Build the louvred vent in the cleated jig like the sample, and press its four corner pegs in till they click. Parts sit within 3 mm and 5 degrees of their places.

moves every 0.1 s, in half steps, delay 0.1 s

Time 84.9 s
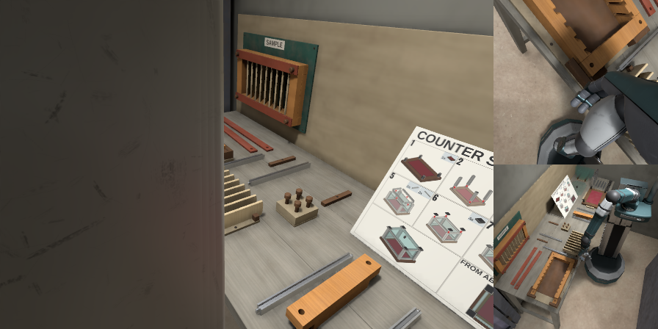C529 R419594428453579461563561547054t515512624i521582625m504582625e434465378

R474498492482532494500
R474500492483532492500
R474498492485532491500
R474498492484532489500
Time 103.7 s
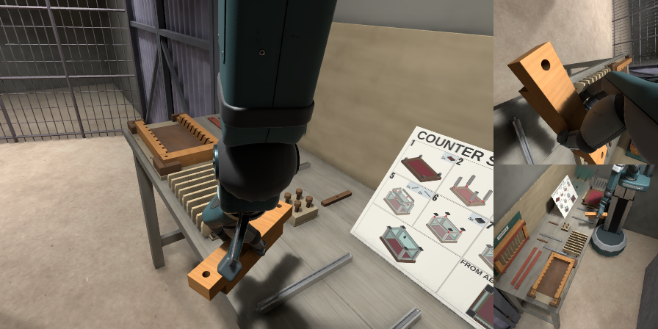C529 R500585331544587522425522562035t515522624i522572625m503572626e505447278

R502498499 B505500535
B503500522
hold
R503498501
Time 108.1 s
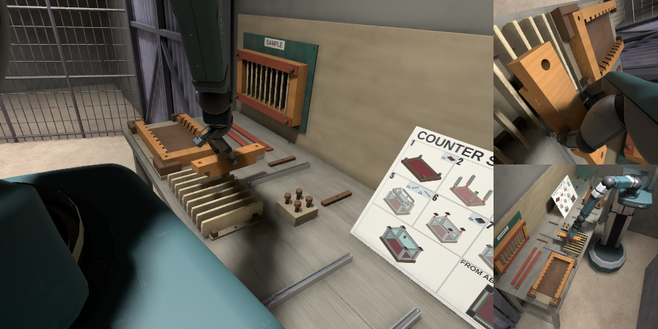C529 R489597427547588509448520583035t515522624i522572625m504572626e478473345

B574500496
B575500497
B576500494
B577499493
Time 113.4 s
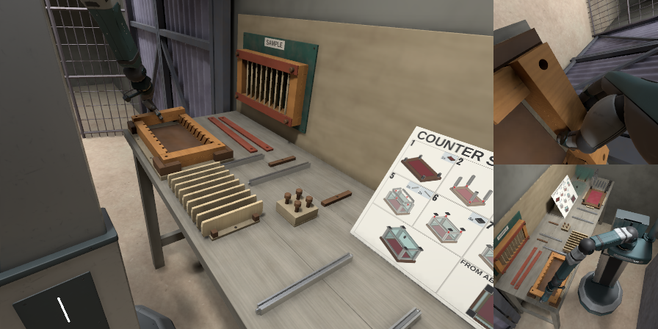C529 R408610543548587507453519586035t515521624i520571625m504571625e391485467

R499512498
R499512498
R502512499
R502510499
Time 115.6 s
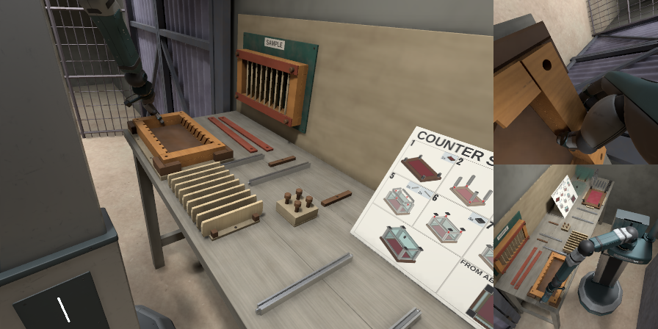C529 R409614543548587508453518587036t515520624i521571625m504572625e391489467

Rt500492500i500509500m500509500
Ri500509500
Rt500496500i500504500m500504500
hold
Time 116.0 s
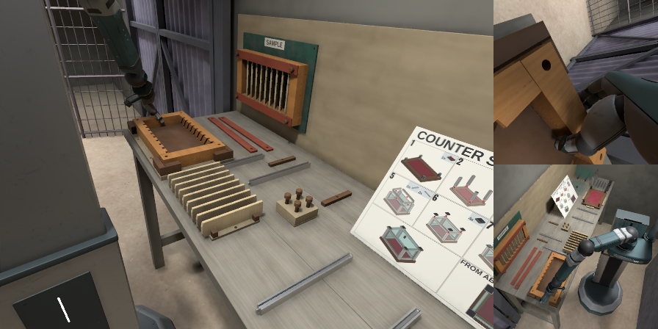C529 R409614543548587508453518587051t515513624i521580625m504580625e391489467

R500494500t501501500
R502484499
R502468499
R502448499
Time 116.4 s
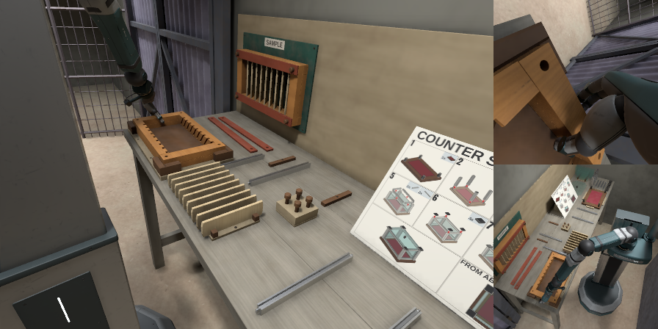C529 R409613543548587508453518587052t515513624i521580625m504580625e391487467

R500438500
R500438500
R500448500497500500500
R500462500
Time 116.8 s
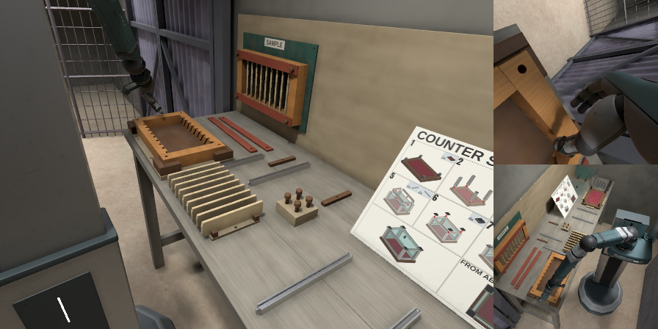C529 R409601543548587508453518587052t515513624i521580625m504580625e391477465

R500478500
R502490499500500500500
hold
R501500502
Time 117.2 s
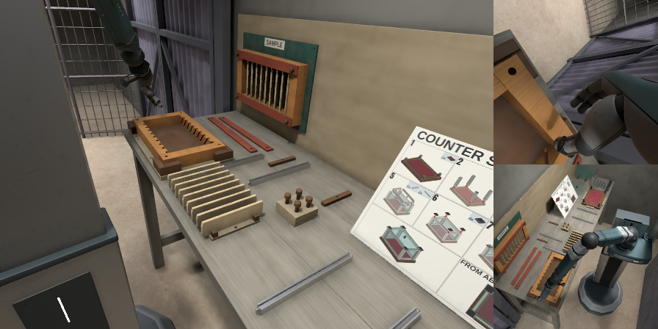C529 R409596543548587507453519586052t515513624i521580625m504580625e390473463

hold
R508498497501504502500t500512500i500488500m500488500
R523494491501510504500
R540488484500518507500t500511500i500488500m500488500
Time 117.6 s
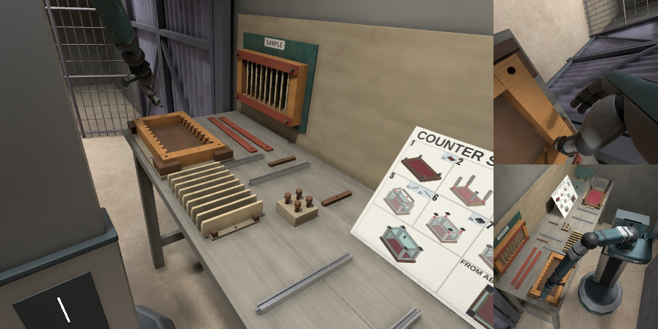C529 R409596543548587507454518587047t515515625i521577626m504578625e391473463

R557482477500524510500t500509500m500495500
R568480469498530511500t500503500i500495500m500495500
R575480464499532513500t500504500
R577480460499534513500t500503499i500496499
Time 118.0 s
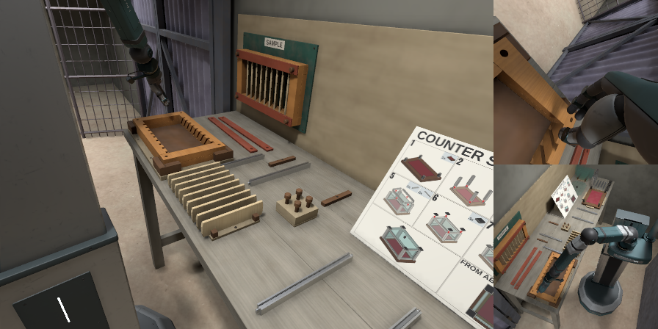C529 R420593538543590499468516593023t515528625i521565626m504566625e396469461

R576484458499534513500t501511497i499492498m500496499
R575484457501534512500t500503499i500498499m500498499
R572488453502534513500t500506498i500496499m500497499
R571490452502536513500t499495501i500504501m500502500
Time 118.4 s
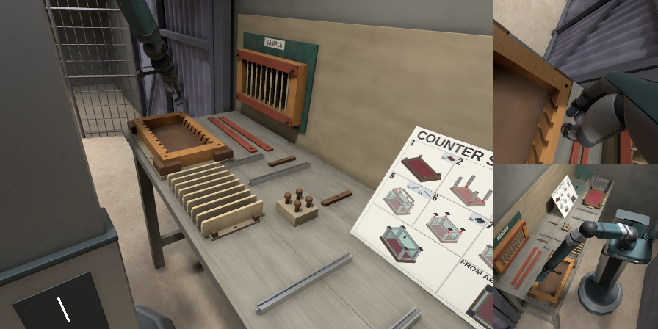C529 R435589529532594490491514599010t516535623i521559624m504562625e405465456

R570494450501534512500t499496502m500502501
R569498449501534512500i500504501
R568498447503534510500t500498501
R565500446504534512500
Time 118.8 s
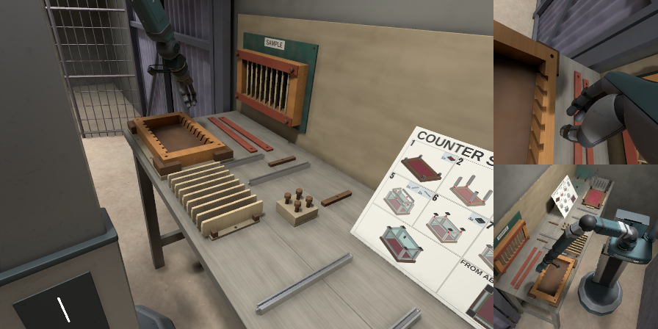C529 R449588519520597484515513598017t515531624i521562625m504563625e412462451

R563500443504536512500
R560502443504536512500
R559502441504534509500
R558502439504534509500
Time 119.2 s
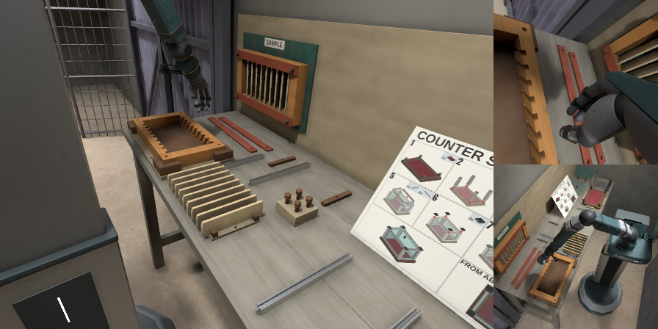C529 R461588507507598483539512591018t515530625i521563625m504564625e420461446

R555500439503534510500
R551500437503534510500
R548500436504534509500
R547500435506534508500
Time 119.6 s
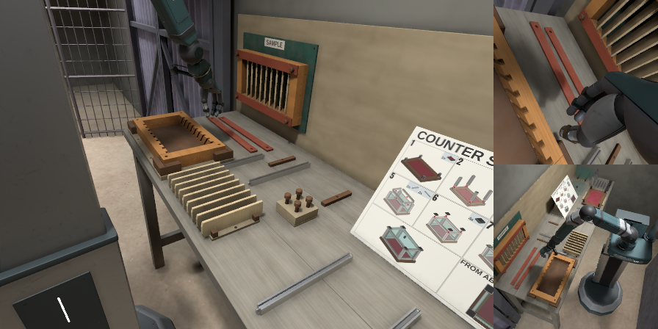C529 R472588495496599486560514579018t515530625i521563625m504564625e426460440

R547502435504536509500
R543502433504536509500
R540502432506534508500
R539502431506534508500
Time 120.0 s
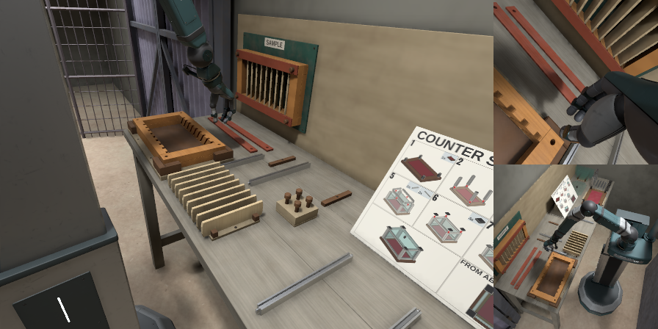C529 R481589481486599492577516562018t515530625i521563625m504564625e432458433

R536502430506536508500
R536502430506536508500
R533506430506534508500
R529510428506534508500
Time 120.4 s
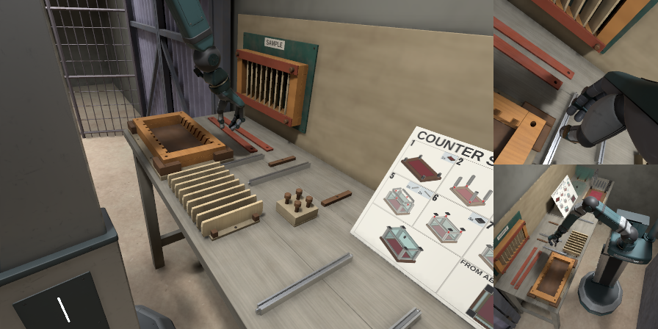C529 R488589468479598501590519541018t515530625i521563625m504564625e437457426

R527512427506536508500
R525514428506536508500
R522516428506534508500
R519518427506534505500
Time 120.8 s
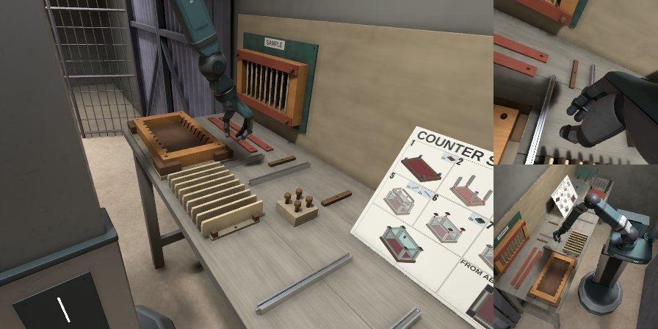C529 R493591453475596512596523517018t515530625i521563625m504564625e442458419

R518520426506536505500
R516522430506534505500
R512522435506530505500
R509518447503526505500
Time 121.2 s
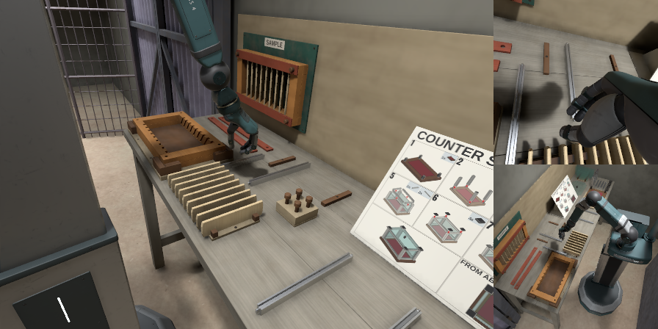C529 R497595439475594523596527494018t515530625i521563625m504564625e446460411

R505512459502518503500
R503506476501510502500
R502502489
R500500497500502500500
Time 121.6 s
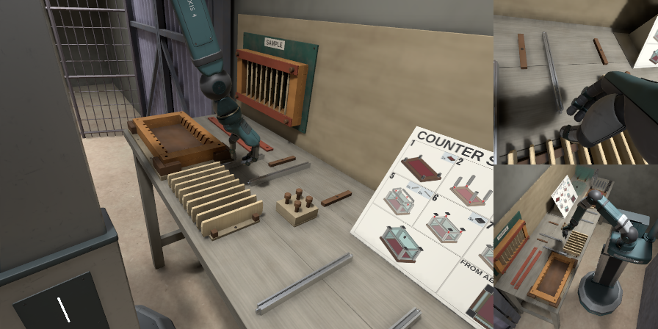C529 R498598431476593529593530481018t515530625i521563625m504564625e449461407

hold
hold
B501500497
B505500489
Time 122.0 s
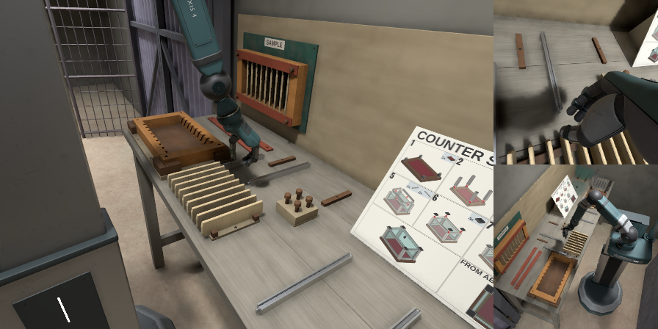C529 R498598431476593529593530480018t515530625i521563625m504564625e449461407

R500500500 B511500476
R500500500 B517499463
B523499452
R499500498 B527499443
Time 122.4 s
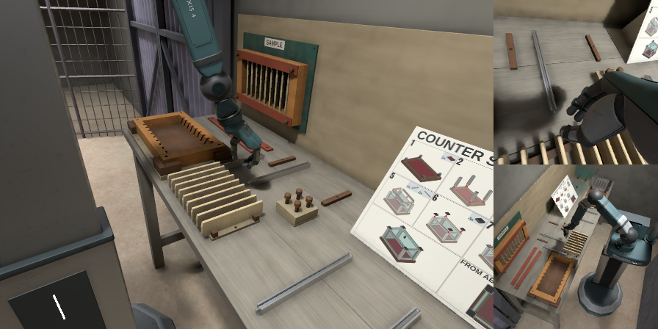C529 R500598427478593531592530475018t515530625i521563625m504564625e449461406

B531498435
R500500500 B534498427
B536497424
R500500500 B536497422
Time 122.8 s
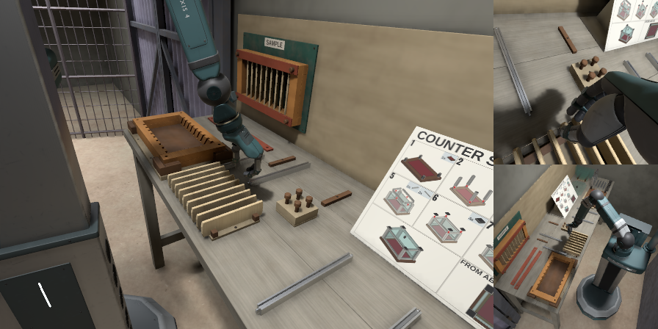C529 R501598415484593534586530458018t515530625i521563625m504564625e447461404

R501500498 B537497422
B536497425
B534497428
B531498434
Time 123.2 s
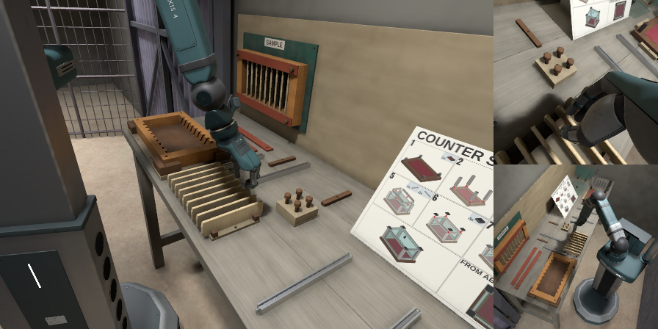C529 R501598400493593537573530439018t515530625i521563625m504564625e445461402

B528498443
R500500500 B524499451
B518499461
R500500500 B512499473
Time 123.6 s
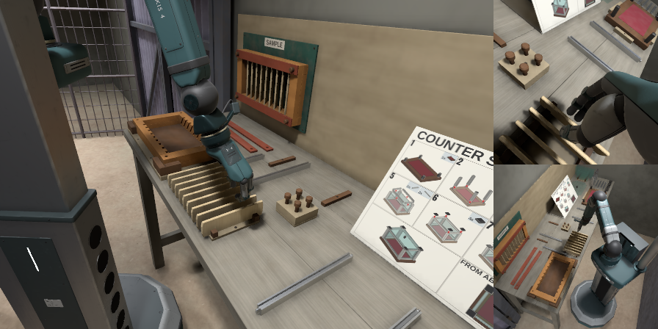C529 R498598390499593538562530427018t515530625i521563625m504564625e444461402

B507499484
R500500500
hold
hold
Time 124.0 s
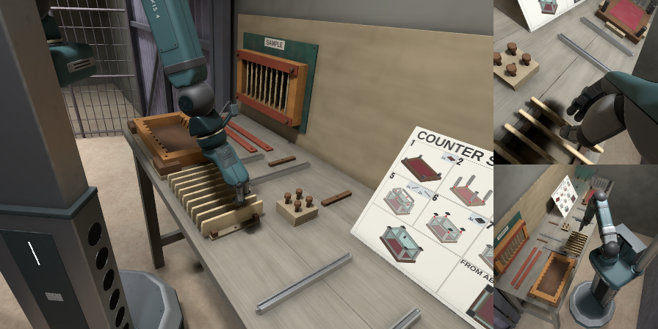C529 R496598387501593538558530424018t515530625i521563625m504564625e443461402

hold
R499516496
R500534490500502500500
R501550486
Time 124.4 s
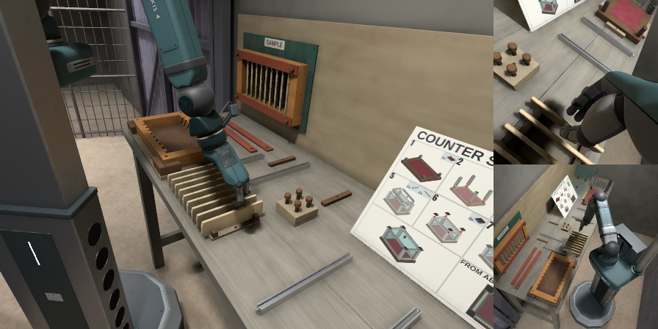C529 R496599387501593538558530424018t515530625i521563625m504564625e443462401

R501554486500502500500
R498546491
R499532496
R500522498
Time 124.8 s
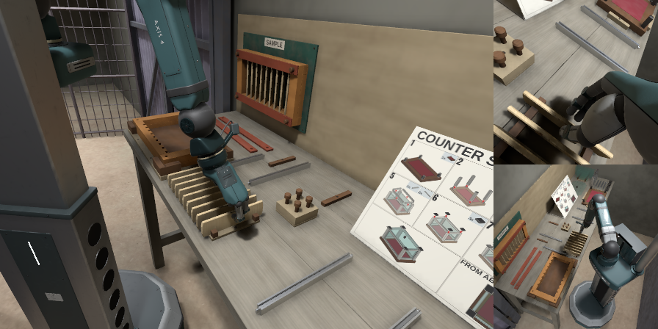C529 R497610384501593538556530423018t515530625i521563625m504564625e446471399

R500518500
hold
hold
R500500500
